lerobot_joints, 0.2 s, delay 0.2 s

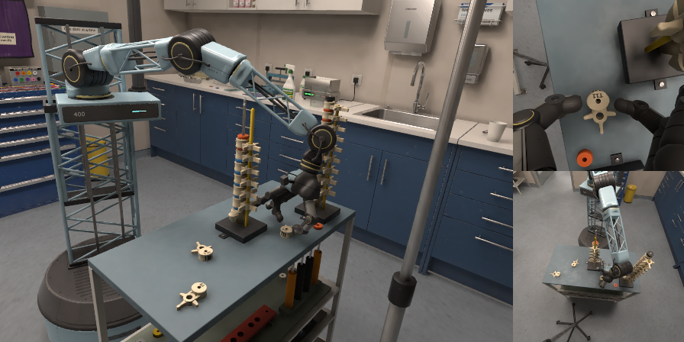R joints -29 74 14 49 -32 72 -139, 804 421 35, 1 -34 -94, -99 -13 3, 47, tips 0 -37 158, 30 124 157, 0 34 160, -30 122 159. Torso joints 570. Camera 1521 -140 557, -79 49 -36, 50 86 6
{"j1.pos": -29.3, "j2.pos": 74.3, "j3.pos": 13.9, "j4.pos": 49.1, "j5.pos": -32.0, "j6.pos": 71.7, "j7.pos": -139.0, "grip.pos": 31, "thumb_x.pos": 0.0, "thumb_y.pos": -36.5, "thumb_z.pos": 158.0, "index_x.pos": 30.3, "index_y.pos": 124.2, "index_z.pos": 157.4, "middle_x.pos": 0.0, "middle_y.pos": 34.0, "middle_z.pos": 160.1, "ring_x.pos": -30.3, "ring_y.pos": 122.4, "ring_z.pos": 159.1, "t1.pos": 570.2}

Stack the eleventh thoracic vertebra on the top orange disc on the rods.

{"j1.pos": -29.5, "j2.pos": 76.4, "j3.pos": 13.7, "j4.pos": 48.1, "j5.pos": -32.3, "j6.pos": 70.6, "j7.pos": -138.7, "grip.pos": 31, "thumb_x.pos": 0.0, "thumb_y.pos": -36.4, "thumb_z.pos": 158.5, "index_x.pos": 30.3, "index_y.pos": 124.5, "index_z.pos": 157.2, "middle_x.pos": 0.0, "middle_y.pos": 34.1, "middle_z.pos": 160.0, "ring_x.pos": -30.3, "ring_y.pos": 125.5, "ring_z.pos": 156.2, "t1.pos": 570.4}
